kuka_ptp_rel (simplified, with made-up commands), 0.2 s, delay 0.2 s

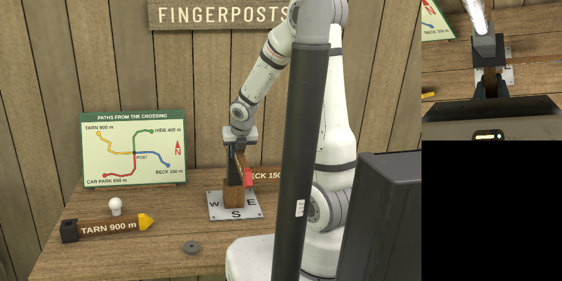R joints -17 10 132 -31 17 -130, 500 102 242, 42 -2 -91, -7 -100 -1, 18. Torso joints 495. Base. Camera -523 367 752, 90 -15 -40, -17 -99 0

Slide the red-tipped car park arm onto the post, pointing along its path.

PTP_REL {A1 0.02, A2 0.25, A3 -0.08, A4 0.10, A5 0.05, A6 -0.14}
GRIP(51.9)
